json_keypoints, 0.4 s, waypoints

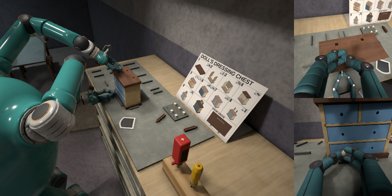R 538 -25 48, 85 -52 1, -52 -85 0, 3, tips 0 -11 145, 12 10 146, -12 8 146. L 578 -58 198, 52 -50 -69, -69 -72 0, 0, tips 0 4 144, 12 -1 145, -12 -1 145. Base. Camera -87 -716 689, 66 46 -60, 57 -82 0
{"right": {"points": [435.2, 37.2, 46.6, 543.7, -15.4, 47.8, 531.5, -35.3, 47.8], "thumb": [0.0, -11.1, 145.0], "index": [11.5, 10.4, 146.1], "middle": [-11.5, 8.2, 146.5]}, "left": {"points": [515.3, 2.2, 281.4, 570.7, -64.9, 198.2, 584.6, -50.5, 198.2], "thumb": [0.0, 3.9, 143.6], "index": [11.5, -0.8, 145.2], "middle": [-11.5, -1.0, 145.1]}, "base": [0.0, 0.0, 0.000]}

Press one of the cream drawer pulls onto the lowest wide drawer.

{"right": {"points": [440.5, 34.4, 46.9, 548.0, -19.7, 48.0, 537.6, -36.8, 48.1], "thumb": [0.0, -6.7, 143.6], "index": [11.5, 4.9, 144.0], "middle": [-11.5, 5.2, 145.4]}, "left": {"points": [515.4, 2.1, 280.8, 570.7, -65.1, 197.5, 584.6, -50.6, 197.5], "thumb": [0.0, -10.1, 135.8], "index": [11.5, 10.2, 139.2], "middle": [-11.5, 10.7, 139.1]}, "base": [-0.2, 0.1, 0.000]}
